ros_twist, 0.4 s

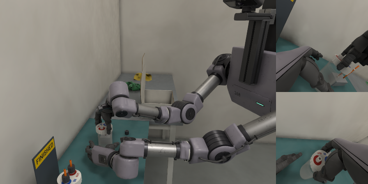R 663 -189 138, 1 -1 -100, 41 -91 1, 68, tips 15 9 124, 25 92 127, 5 91 125, -12 42 56, -28 40 51. L 673 -140 85, -22 -94 -27, -97 23 0, 96, tips 15 12 123, 26 -105 125, 5 -106 125, -16 -106 122, -40 -102 103. Base. Camera 732 624 594, -25 -91 -33, -96 27 0

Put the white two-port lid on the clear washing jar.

right_twist: {linear: {x: 0.000, y: 0.000, z: 0.000}, angular: {x: 0.00, y: 0.00, z: 0.00}}
right_gripper: {position: 0.053}
right_thumb: {thumb_x: 0.000, thumb_y: 0.000, thumb_z: 0.000}
right_index: {index_x: 0.000, index_y: 0.000, index_z: 0.000}
right_middle: {middle_x: 0.000, middle_y: 0.000, middle_z: 0.000}
right_ring: {ring_x: 0.000, ring_y: 0.000, ring_z: 0.000}
right_little: {little_x: 0.000, little_y: 0.000, little_z: 0.000}
left_twist: {linear: {x: -0.017, y: -0.050, z: -0.031}, angular: {x: 0.00, y: 0.00, z: 0.00}}
left_gripper: {position: 0.085}
left_thumb: {thumb_x: 0.000, thumb_y: -0.021, thumb_z: 0.000}
left_index: {index_x: -0.001, index_y: 0.013, index_z: 0.000}
left_middle: {middle_x: 0.000, middle_y: 0.018, middle_z: 0.000}
left_ring: {ring_x: 0.001, ring_y: 0.018, ring_z: 0.000}
left_little: {little_x: 0.004, little_y: 0.014, little_z: 0.006}
cmd_vel: {linear: {x: 0.000, y: 0.000}, angular: {z: 0.000}}
